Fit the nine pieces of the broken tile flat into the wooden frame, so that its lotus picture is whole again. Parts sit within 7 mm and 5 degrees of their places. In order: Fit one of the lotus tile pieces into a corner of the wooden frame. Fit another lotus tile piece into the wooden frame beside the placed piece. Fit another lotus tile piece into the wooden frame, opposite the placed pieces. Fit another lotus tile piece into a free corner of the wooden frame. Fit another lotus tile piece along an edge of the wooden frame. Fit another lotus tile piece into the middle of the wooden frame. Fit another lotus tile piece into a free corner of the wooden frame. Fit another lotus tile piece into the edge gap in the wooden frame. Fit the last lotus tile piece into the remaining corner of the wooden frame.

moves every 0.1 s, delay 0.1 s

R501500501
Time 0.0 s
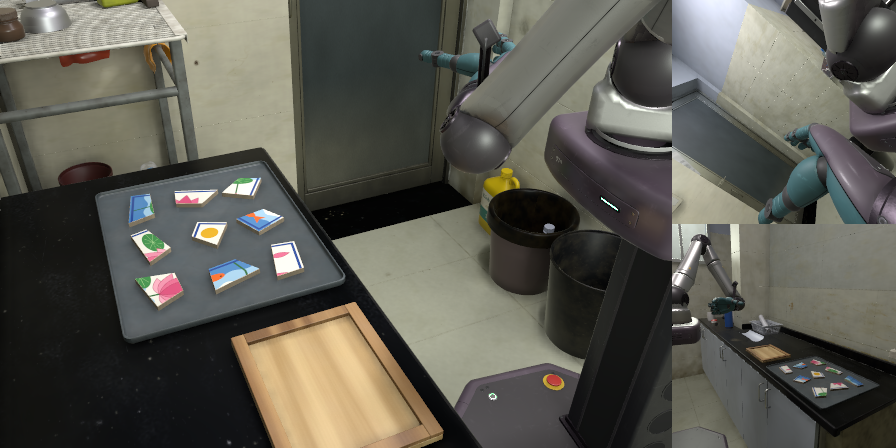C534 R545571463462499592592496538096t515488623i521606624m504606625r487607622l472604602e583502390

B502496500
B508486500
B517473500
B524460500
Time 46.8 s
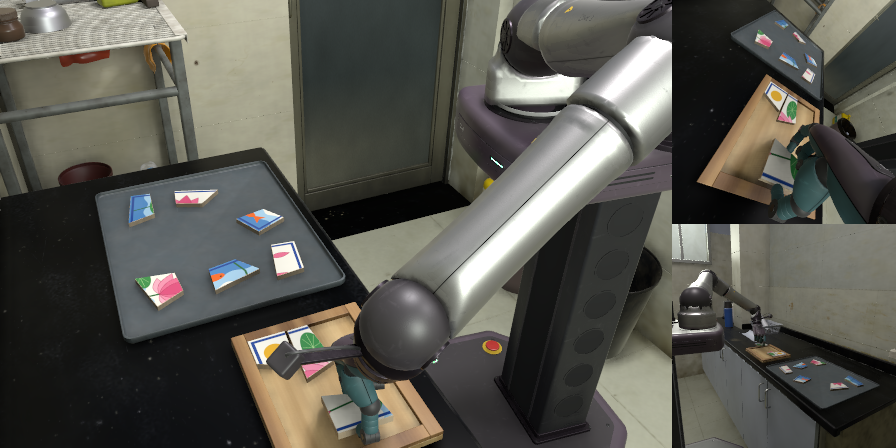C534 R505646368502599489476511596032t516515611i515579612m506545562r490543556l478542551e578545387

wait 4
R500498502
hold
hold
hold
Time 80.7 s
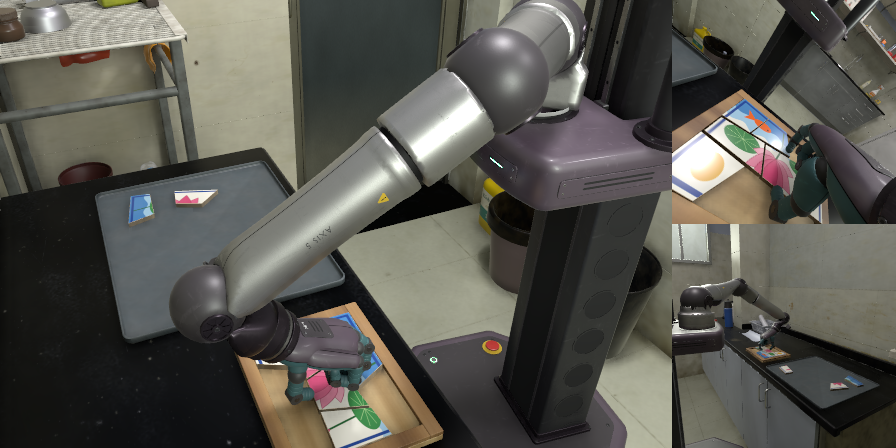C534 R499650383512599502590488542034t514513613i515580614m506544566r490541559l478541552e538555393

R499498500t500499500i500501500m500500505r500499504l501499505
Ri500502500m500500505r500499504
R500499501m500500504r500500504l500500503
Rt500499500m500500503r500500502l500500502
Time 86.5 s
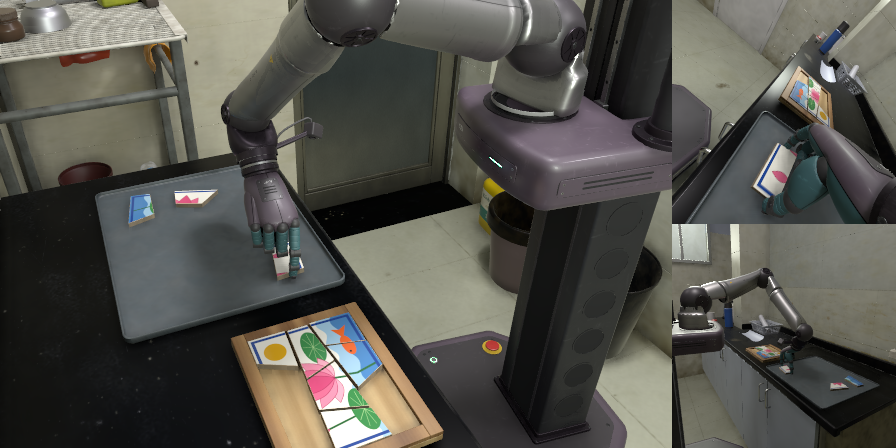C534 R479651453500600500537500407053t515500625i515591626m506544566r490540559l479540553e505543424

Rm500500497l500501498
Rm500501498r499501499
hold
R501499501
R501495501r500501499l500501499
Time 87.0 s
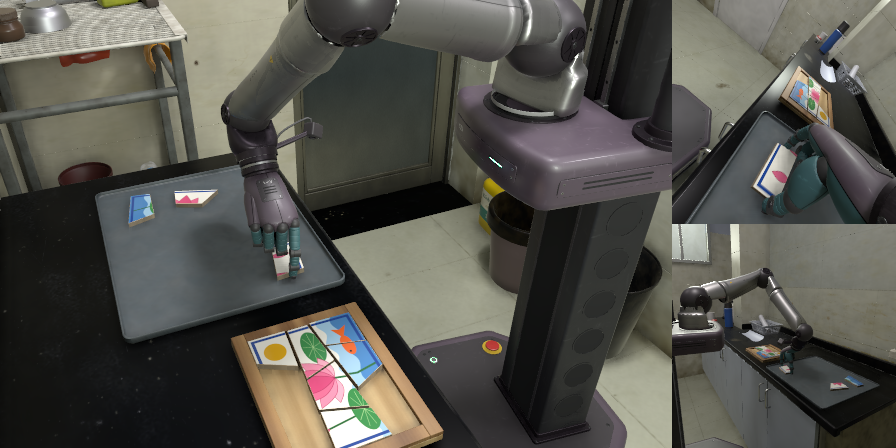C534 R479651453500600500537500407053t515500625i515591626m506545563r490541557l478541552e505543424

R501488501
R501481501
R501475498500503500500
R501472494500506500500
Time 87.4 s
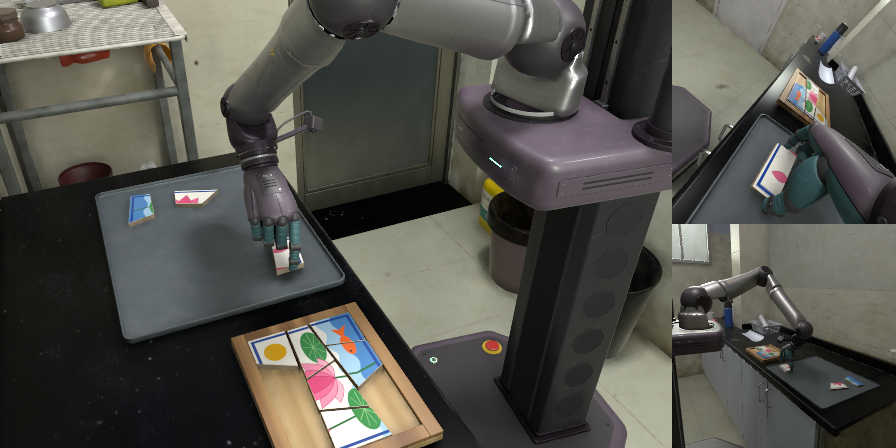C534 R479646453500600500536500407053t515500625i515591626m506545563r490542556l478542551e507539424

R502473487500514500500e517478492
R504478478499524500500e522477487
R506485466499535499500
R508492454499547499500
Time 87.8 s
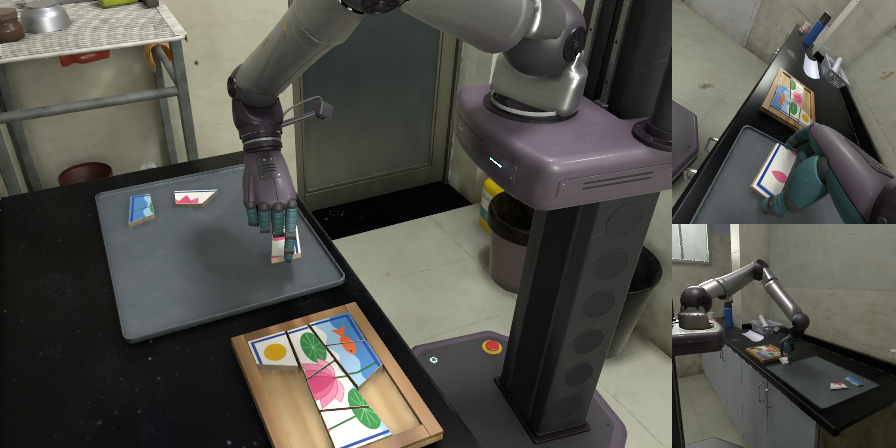C534 R480639446500600499514499401053t515500625i515591626m506545563r490542556l478542551e513531420

R509496445499556498500
R510498439499562498500
R510498436499565498500e575469468
R511499435499567498500e584473470
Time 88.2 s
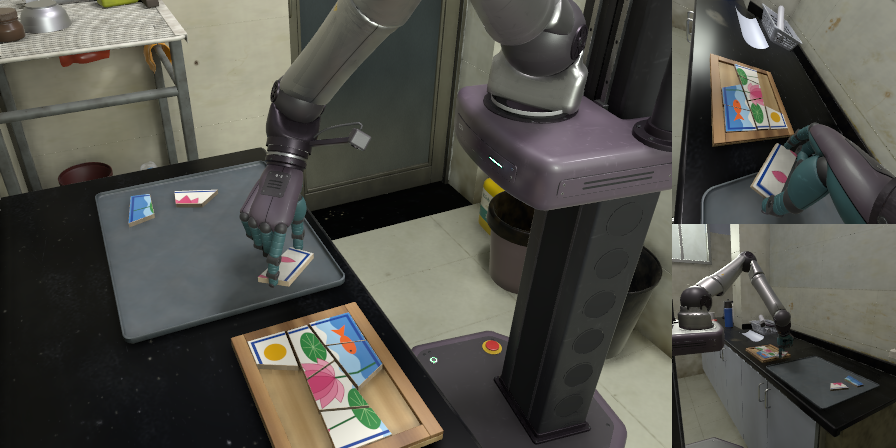C534 R482638426501600498450499413053t515500625i515591626m506545563r490542556l478542551e532521411

R512499435499568498500e588477475
R512499436499568497500e583483482
R513499436500568497500
R513500435500568497500
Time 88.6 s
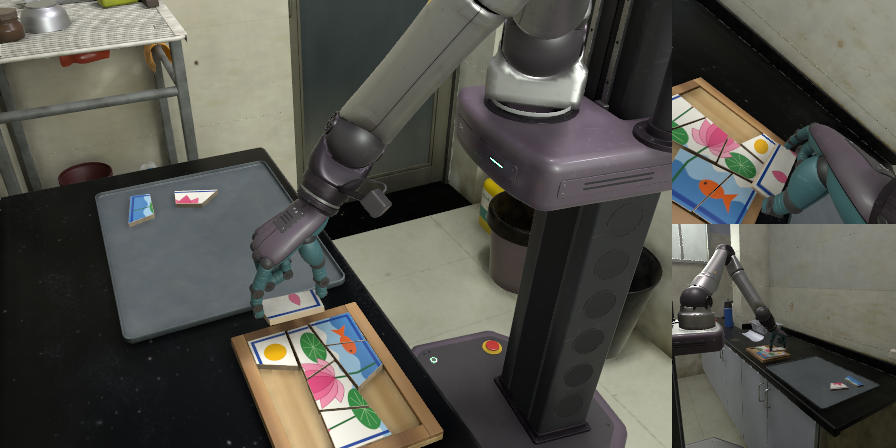C534 R485638405502600496404501473053t515500625i515591626m506545563r490542556l478542551e558515404

R514502433500568497500
R514504433501567496500
R515507435501564495500
R514508440501559495500
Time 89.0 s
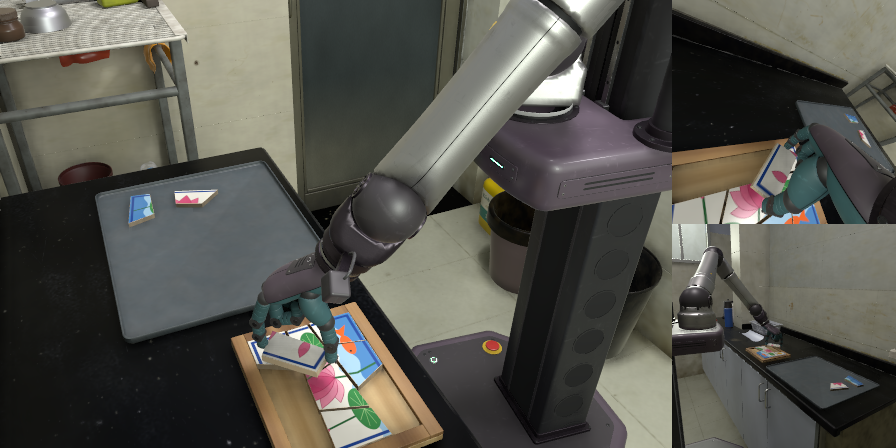C534 R488639384502600495412505547053t515500625i515591626m506545563r490542556l478542551e568521398

R512508449501549496500
R508507461501539496500
R505506475501527497500
R503504486500516498500
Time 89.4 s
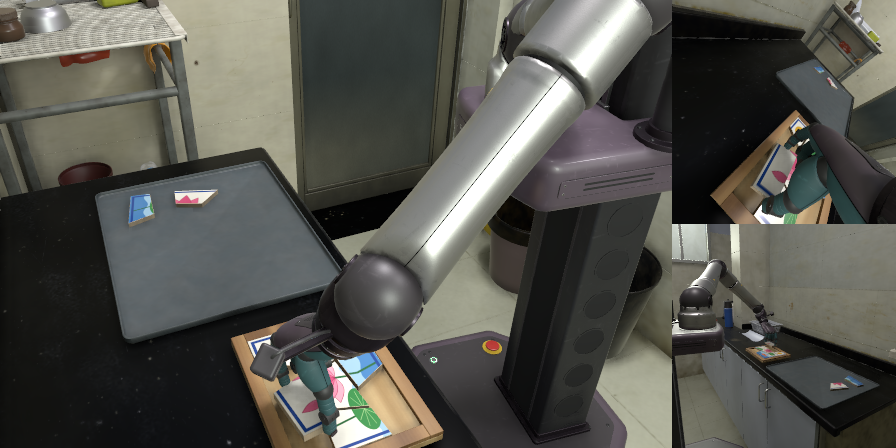C534 R491642369504600494446507584053t515500625i515591626m506545563r490542556l478542551e563534392

R502502494500508499500
hold
hold
R500500501
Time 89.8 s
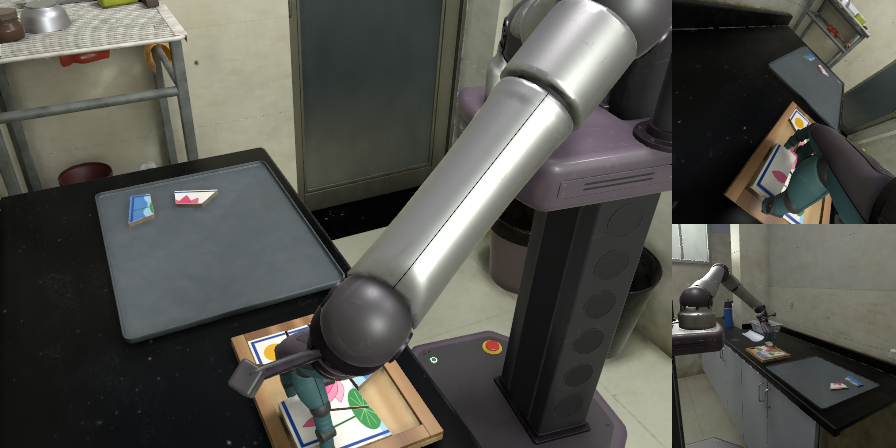C534 R491643367504600494452507587053t515500625i515591626m506545563r490542556l478542551e562537391

hold
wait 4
R501502502499500502500t499510501r500501500
R502505502499499504500
R502507502499499504500
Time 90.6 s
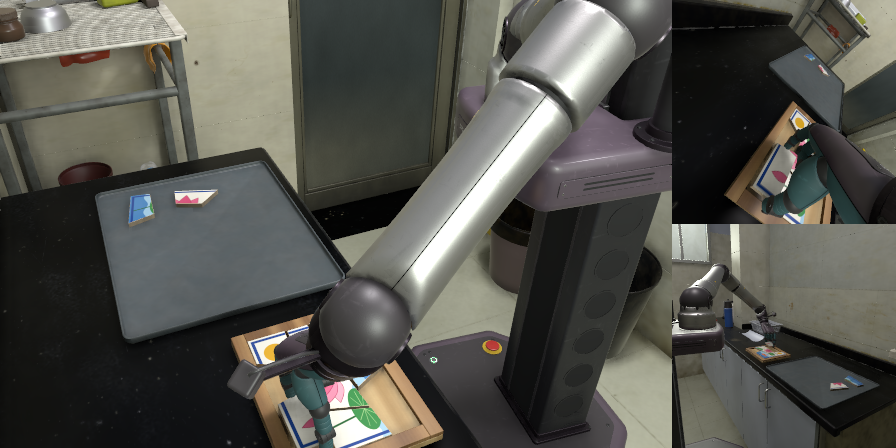C534 R491644367503600494452507587053t515500625i515591626m506545563r490543556l478542551e562537391

R502508501499499503500
R501507501
R500507501
hold
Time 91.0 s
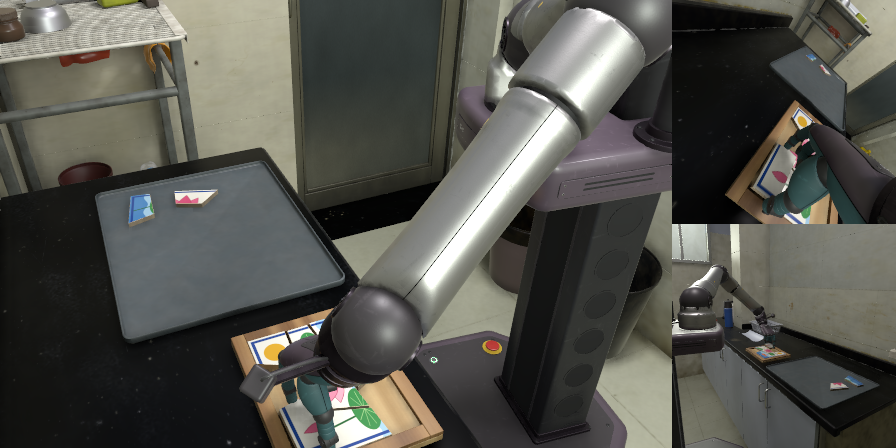C534 R491647367500600493451506587053t514500625i515591626m506545563r490543556l478542551e564539390

R501503501t501508501i501493501
R501501501t500503500i500498500
Rt500499500i500501500
Rt500498500i500501500
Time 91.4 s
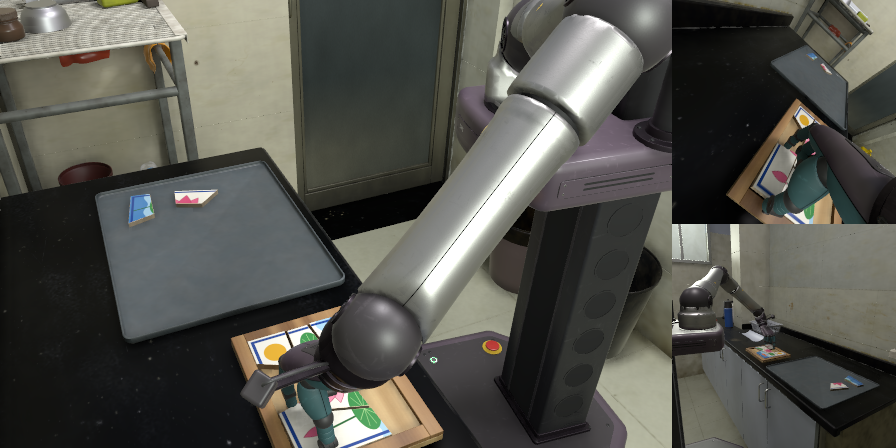C534 R492648367500600493451506587054t515499625i515592625m506545563r490543556l478542551e564540390

hold
R501498500i500503500m500499502r500499502l500499501
R502498499i500503500m500499506l500499502
Ri500503500r500498506l501498506
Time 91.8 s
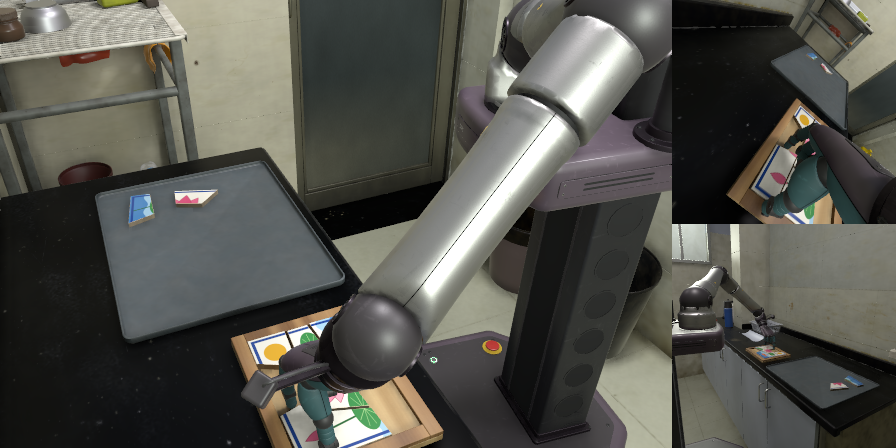C534 R492648367500600493451506587056t515498625i515594626m506544564r490542557l478542551e564539390

R502498499m500500506r500499504l500499503
R501498501m500500506l501498505
R500497502r500500502l500499504
Rl501499503
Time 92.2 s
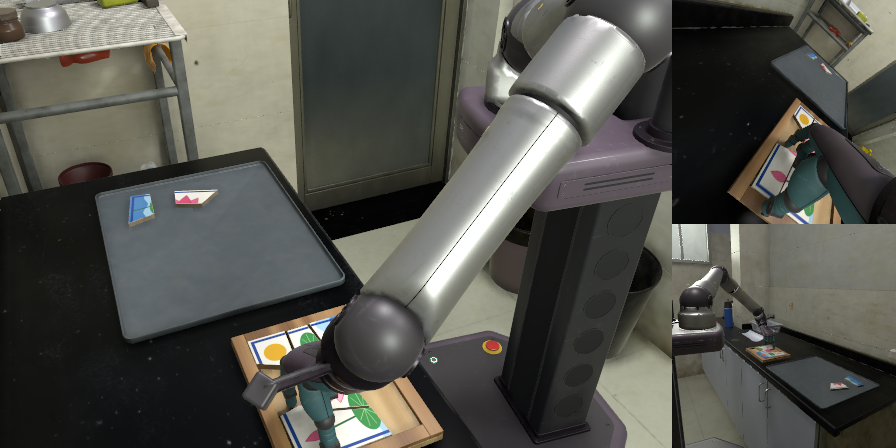C534 R492647366500600493451506587057t515498625i515596626m506543572r490541562l478539557e564539390

Rr500500502l500500502
Rr500500502
Rr500500502
Rr500500502
hold
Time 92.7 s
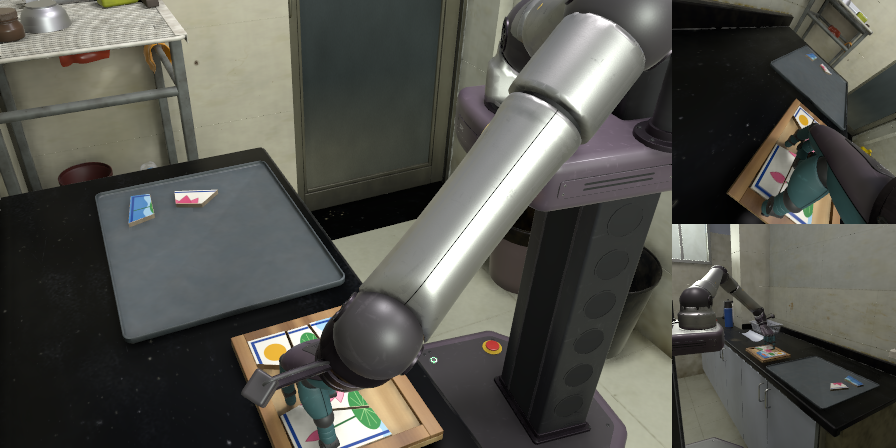C534 R492647367500600493451506587057t515498625i515596626m506544574r490541566l478539559e564539390

R500497501r500499501
R500493501
R500486501t501506499i500491497
R501479502t500509494i500489492
R501473503499500501500t500509492i500489489
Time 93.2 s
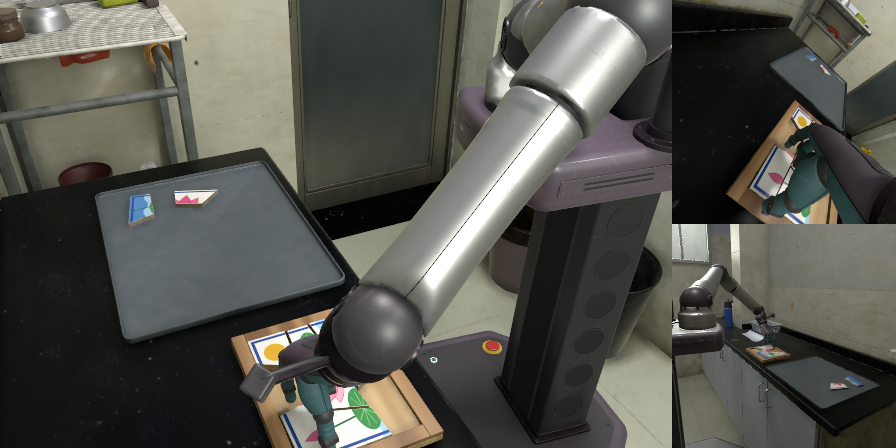C534 R492644367500600493451506587047t515503624i515587623m506544574r490540566l478539559e564537391

R500471506497501502500t500506492i500496492
R497473511495501504500t500503494i500499496
R494478519494502506500t500504498i500498500
R489485529493503507500t499501498i500500499
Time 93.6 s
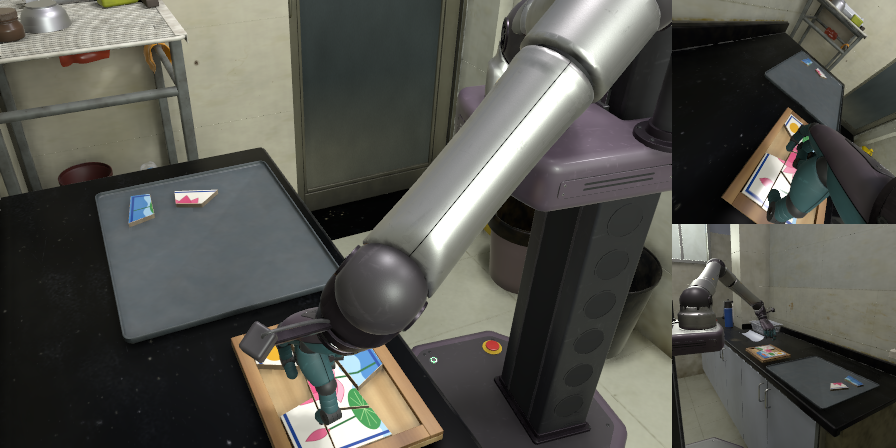C534 R491635369496599488451508587038t515510615i515583615m506544574r490540566l478539559e567529394

R484491539492504508500t500501498
R480496550492506508500
R475498560493507509500
R472500568495508509500
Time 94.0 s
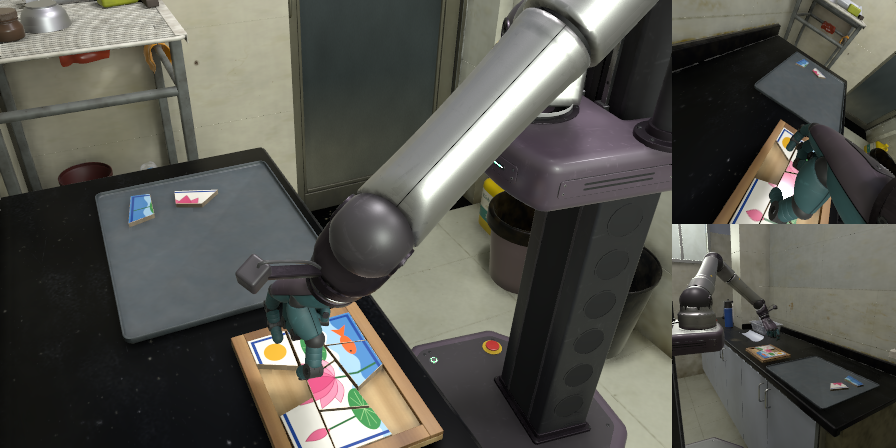C534 R484633383487597480455512589037t515511613i515583614m506544574r490540566l478539559e568523397

R469500573497508509500
R468500576499508508500
R467499578501509507500
R466499578502509505500e468501505
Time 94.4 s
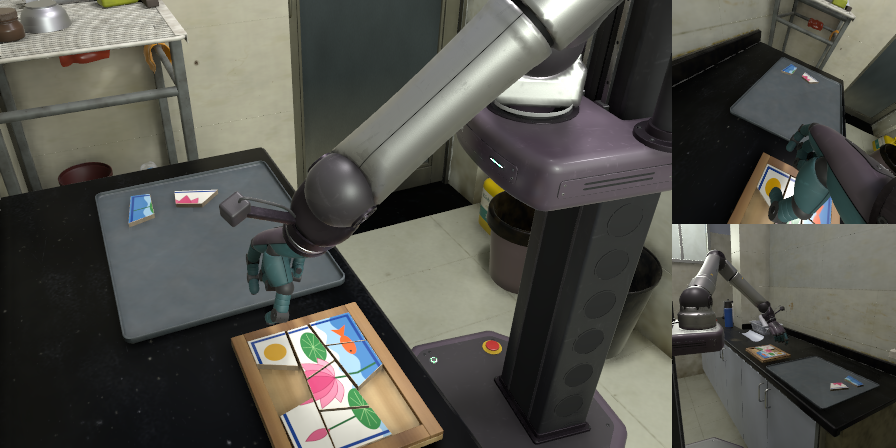C534 R473633408476595480463510592037t515511613i515583614m506544574r490540566l478539559e563522398

R466499577503509504500e462502506
R466499577504509502500
R466499577505509502500
R466499577505509501500
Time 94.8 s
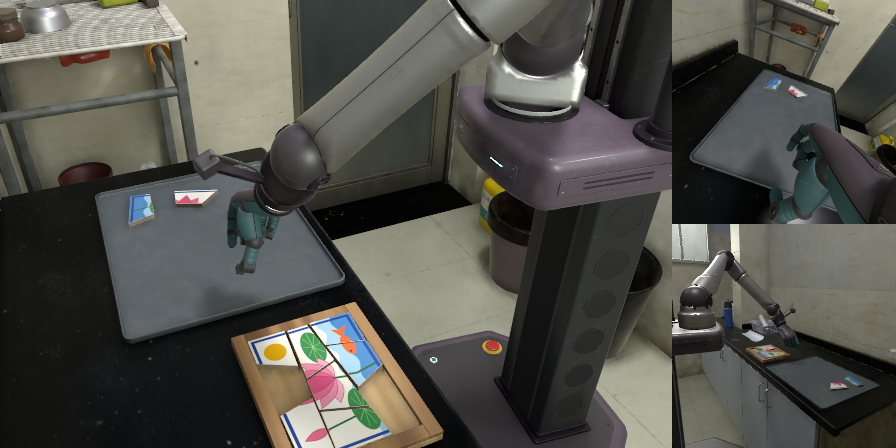C534 R461633433471595486472505596037t515511613i515583614m506544574r490540566l478539559e549522401

R466499577505509501500
R466499577505509500500
R465499577505509498500
R465501576505508496500
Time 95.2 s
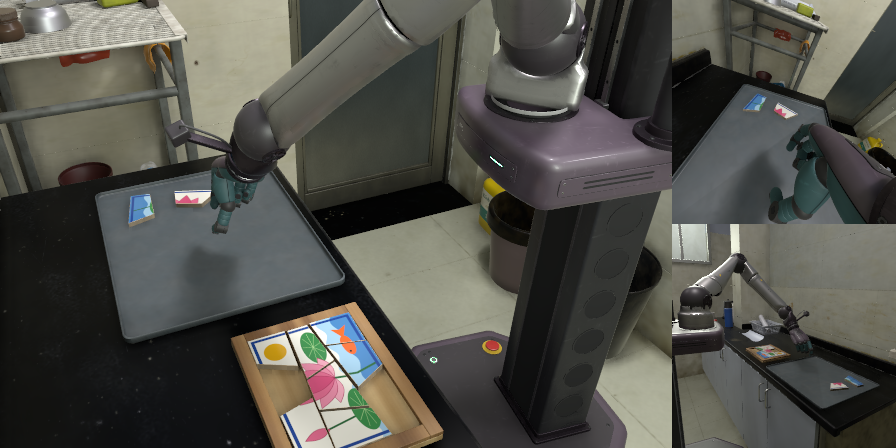C534 R450633458470595495482500598037t515511613i515583614m506544574r490540566l478539559e533526407

R464503576504508493500
R466508573503508491500e442512547
R468513569502508489500
R471518561501507488500
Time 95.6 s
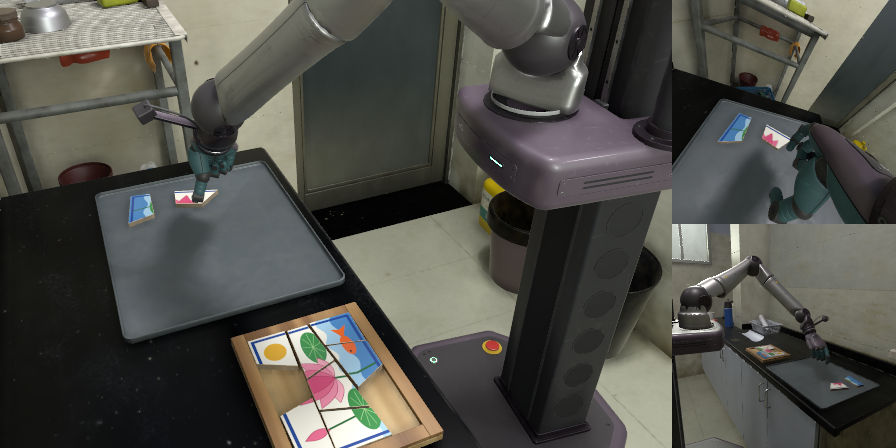C534 R438636483480598501491497600037t515511613i515583614m506544574r490540566l478539559e514530421

R475521552500505488500
R480523541499504488500
R486522531498503489500
R491519520498502491500
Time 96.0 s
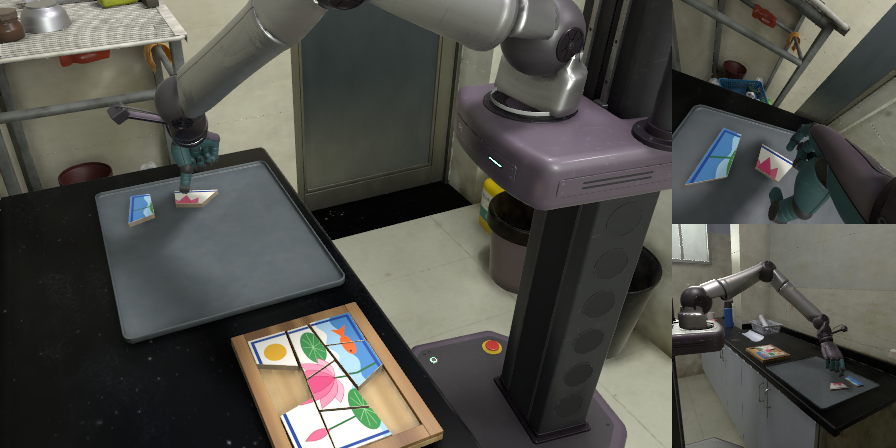C534 R432643498494600501496499600037t515511613i515583614m506544574r490540566l478539559e500537436

R495515512499501494500
R497509506499500496500
R499505503500500498500
hold
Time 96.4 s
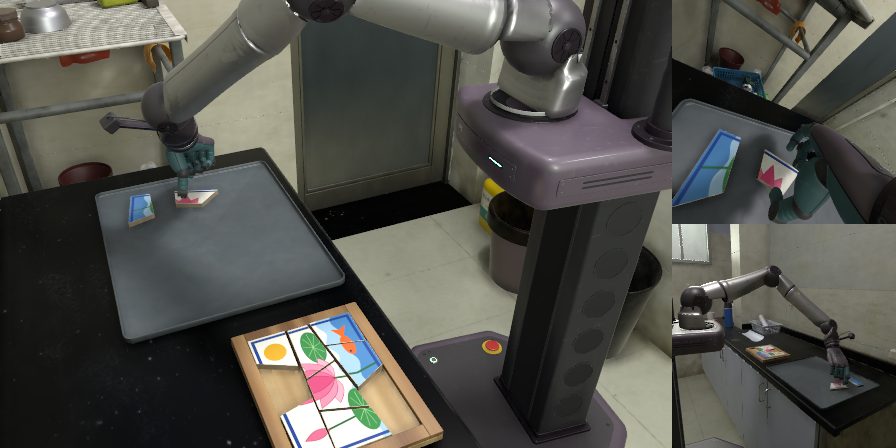C534 R430647501500600500497500600037t515511613i515583614m506544574r490540566l478539559e497541441

R501500500
hold
hold
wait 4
R501505500
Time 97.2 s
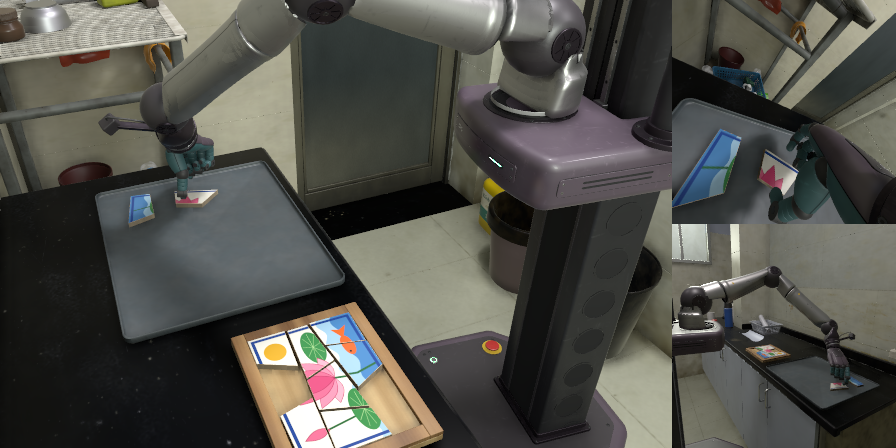C534 R430647501500600500497500600037t515511613i515583614m506544574r490540566l478539559e497542440

R502510500
R502514500
R501514500t500502497i500498497
R501511500t500503500i500496500
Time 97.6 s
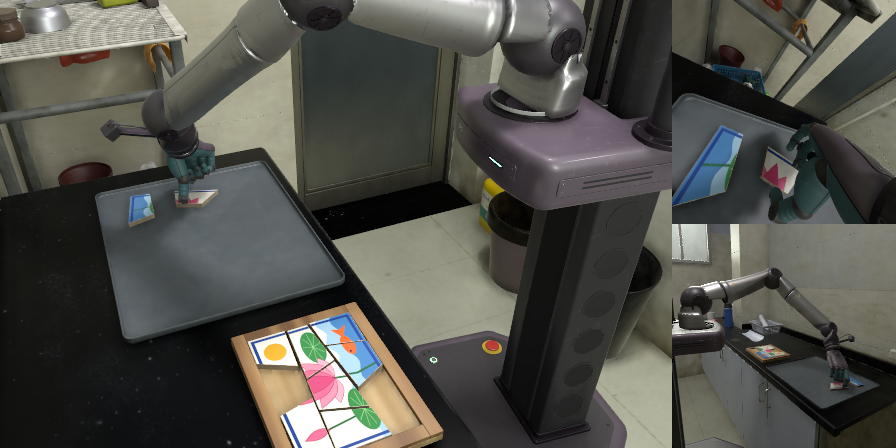C534 R430651501500600500497500600036t515512613i515582613m506544574r490540566l478539559e496544440

R500508500t501502497i501496494
R501505501t500501500i500499500
R501504501t500503499i500497499m500500498r500501498l501500499
R501503501t500503496i500497498m500500501r500501500l501500500
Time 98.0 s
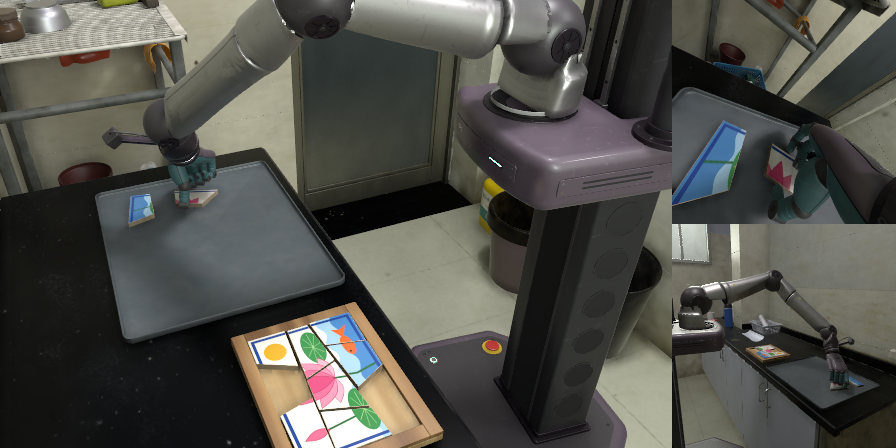C534 R430654501500600500497500600032t515514611i515579611m506544574r490540566l479539559e495546440

Rt501503495i501497496m500500501
Rr500500501
Rt500502499i500498499m500500499
Rt501503500i501496500m500500499
Rt500502500i500498500
Rt501504499i501496499m500500498r500500498l500500498
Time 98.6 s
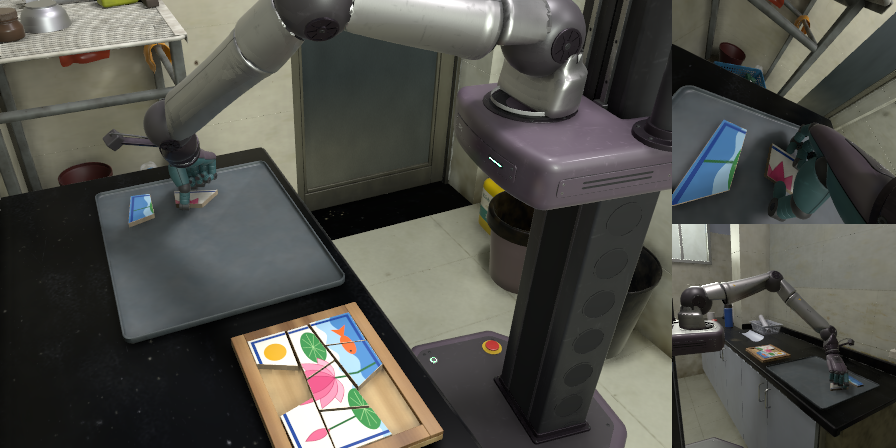C534 R430654501500600500497500600026t516518607i516575608m506544574r490541566l479539559e495547440

Rt501507498i501494498m500500497r500500497
Rm500500497l500500497
Ri501493498m500500497r500500497
Rt500507498m500500497r500500497l501501498
Rm500500497l501501498
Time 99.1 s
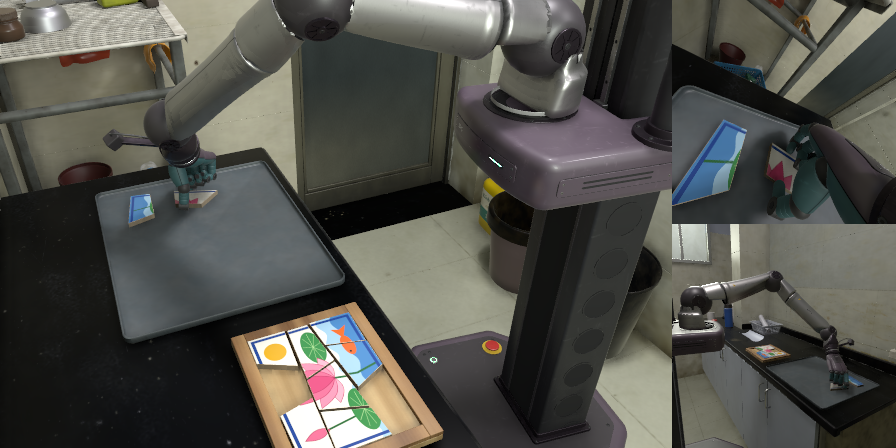C534 R430654501500600500497500600026t517518607i517575608m506544569r490540562l479539556e495547440

Rm500500497r500500497l500501498
hold
Rt499507498m500500497r499500497l500500498
R501496500
R501492500m500500497r500501498l500501498
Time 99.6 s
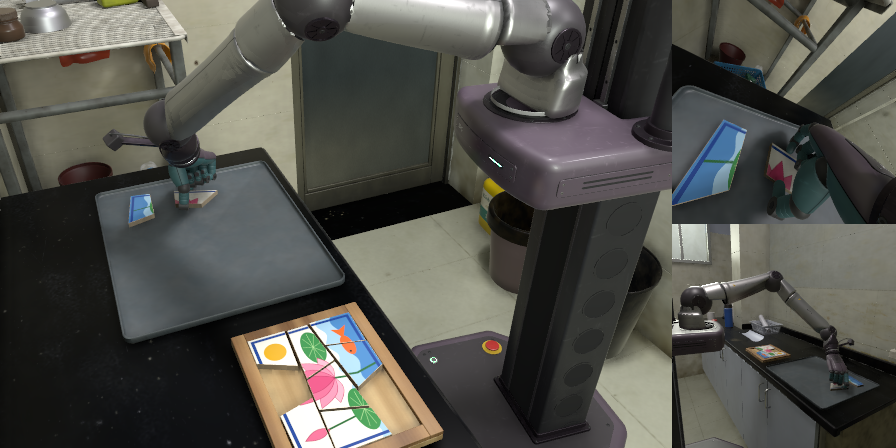C534 R430654501500600500497500600026t517518607i517575608m506544565r490540558l479540553e495547440

R501485500
R501479500
R502475497500499500500m500501499r499501499l500501499
R504474493500497500500
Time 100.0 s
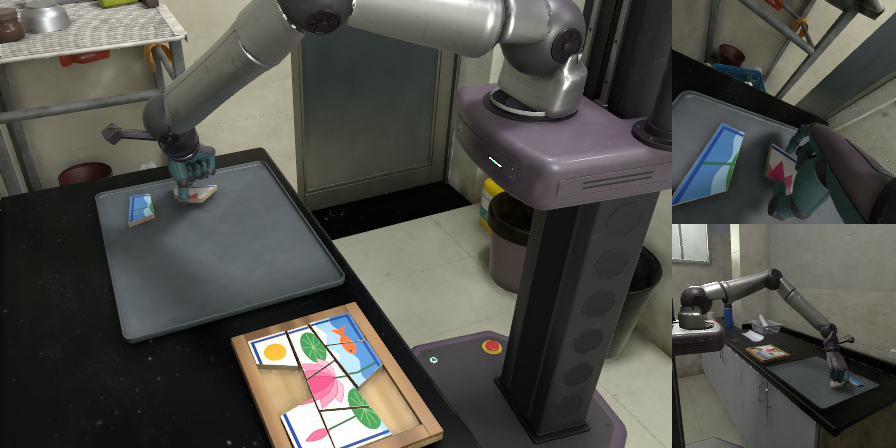C534 R431649501500600500497500600026t516518607i517575608m506544563r490541557l478541552e497542440

R509478483500492500500
R513483473500487500500r500501499
R519490461500481499500
R524494450500476499500
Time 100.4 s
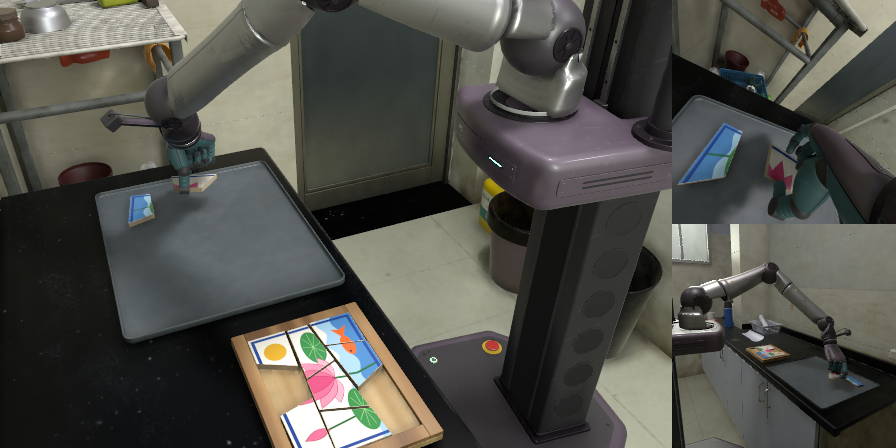C534 R433643494500600500487500599026t516518607i517575608m506545562r490542556l478542551e502534434

R529498438500471499500
R533499430500467500500
R535499426500465500500
R537499424500464499500
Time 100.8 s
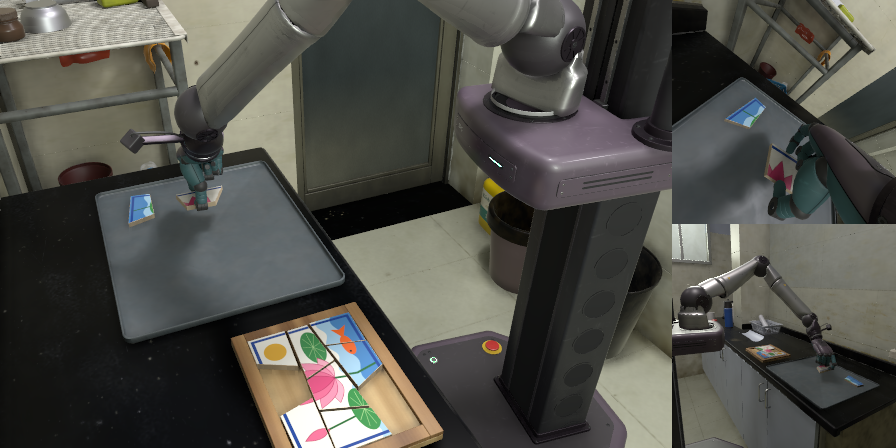C534 R442642474501600500456500590026t516518607i517575608m506545562r490543556l478542551e515527422

R537499424500464499500
R537500423500463499500
R537500424499463499500
R536499424499463499500
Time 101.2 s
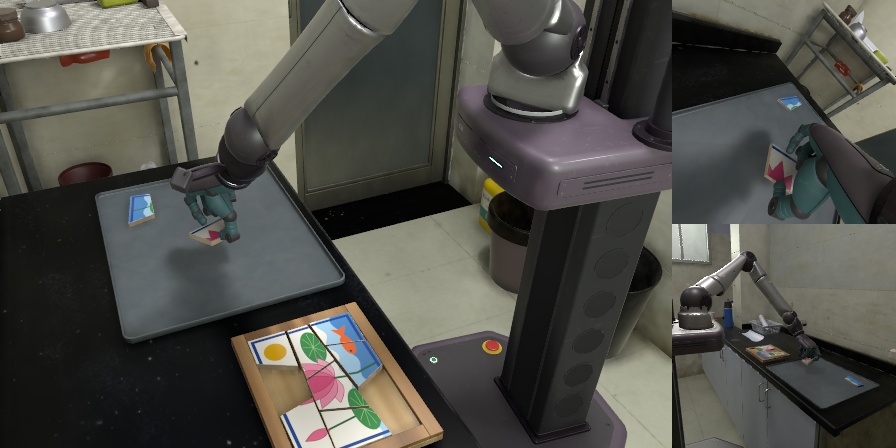C534 R454642448501600501423500564026t516518607i517575608m506545562r490543556l478542551e532522411

R536499424499464499500
R536499423499464499500
R537501423499464499500
R537502424499463499500
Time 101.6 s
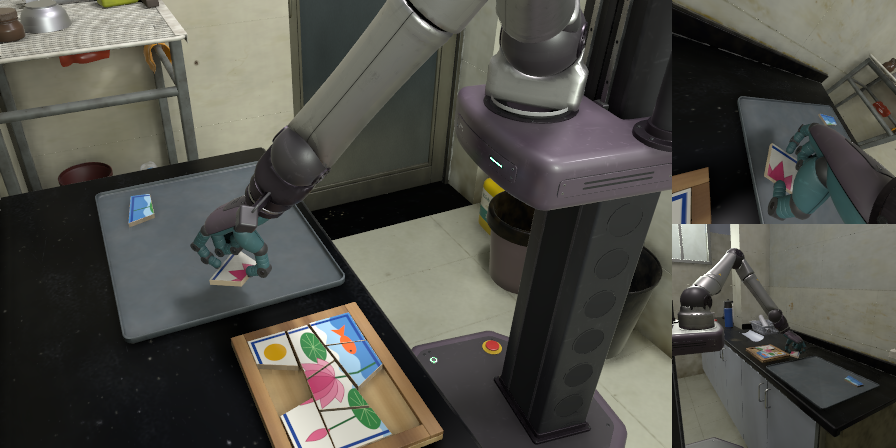C534 R466642423502600501404501527026t516518607i517575608m506545562r490543556l478542551e545519405

R535503426499464499500
R533505430499466499500e522500493
R530506437499470499500
R526507446499474499500
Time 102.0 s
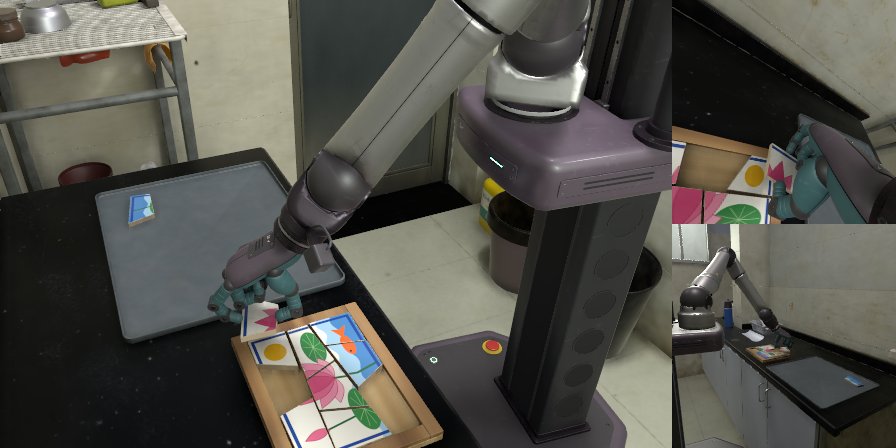C534 R477643398502600502401503487026t516518607i517575608m506545562r490543556l478542551e553519403

R521507459499480499500
R515507471499486499500
R509505482499491500500
R505504490499495500500
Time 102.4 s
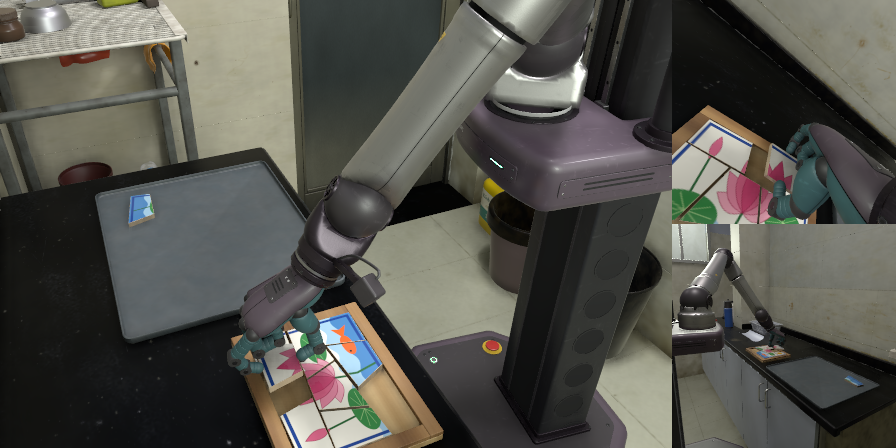C534 R483646384503600502407504465026t516518607i517575608m506545562r490543556l478542551e555520401

hold
hold
hold
hold
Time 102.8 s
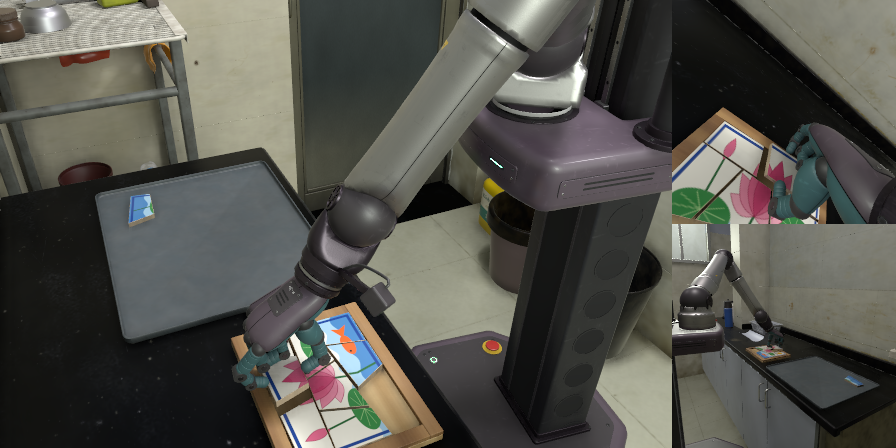C534 R484647383503600501408503462026t516518607i517575608m506545562r490543556l478542551e555521401

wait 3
R502503501502501501500
R503507501503501502500
R503509501
R502507501
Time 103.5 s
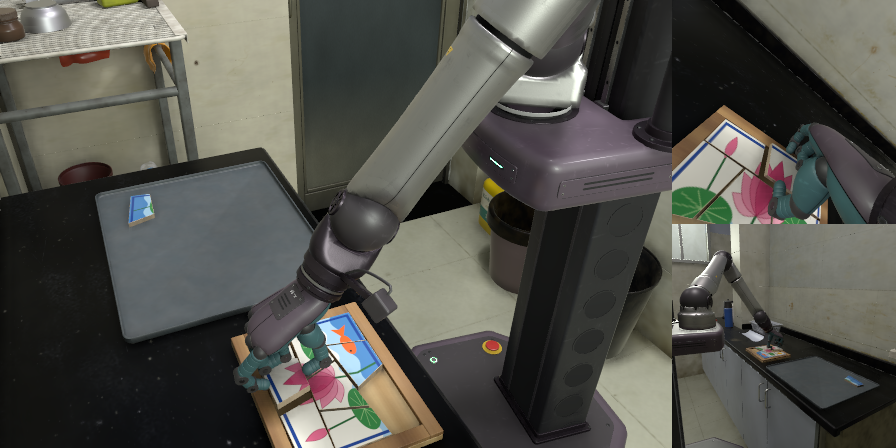C534 R484649383502600504407503463026t516518607i517575608m506545562r490543556l478542551e557523399

R501505501
R500504501
R500503501
R501502501t500505499i500494498
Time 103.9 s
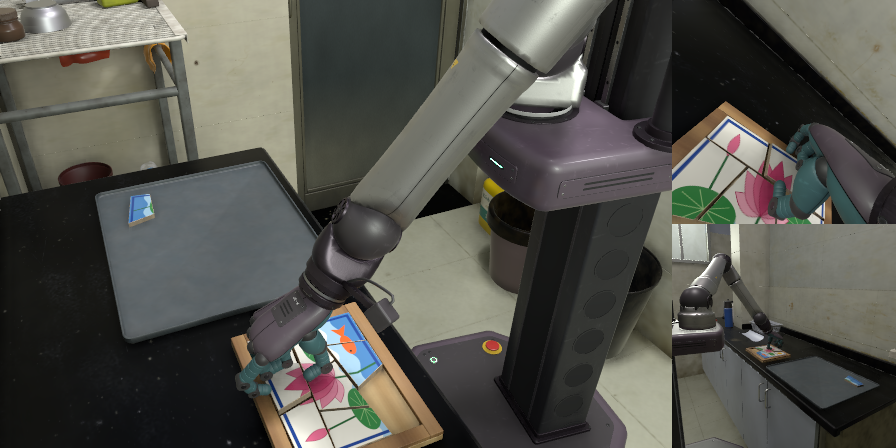C534 R485651383502600504407503463026t516518607i517575608m506545562r490543556l478542551e558525397

R501501501t500502500i500498500
Rt499499500i500501500
Rt499497501i500504500
Rt499495503i499505502
